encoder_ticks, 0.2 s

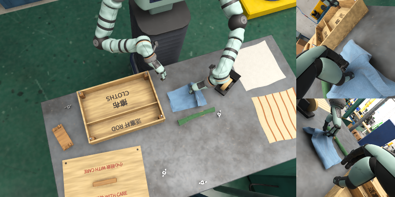R joints 15 32 -26 133 47 -95 55, 402 -136 982, 16 7 -98, 91 36 18, 30, tips 13 18 104, 18 61 105, 3 60 105. L joints 62 27 -61 61 116 -68 -40, 522 28 911, 0 -2 -100, 0 100 -2, 1, tips 13 -33 103, 17 -46 105, 3 -47 105. Torso joints 338. Base. Camera 849 -361 2091, -29 10 -95, 31 95 1
2217,2416,1751,3557,2588,964,2678,30,13,18,104,18,61,105,3,60,105,2751,2353,1355,2743,3372,1269,1590,1,13,-33,103,17,-46,105,3,-47,105,338,0,0,2048

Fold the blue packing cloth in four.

2217,2415,1751,3557,2588,964,2678,30,13,18,104,18,61,105,3,61,105,2747,2347,1357,2730,3370,1270,1578,0,13,-38,102,17,-42,103,3,-45,104,338,0,0,2048
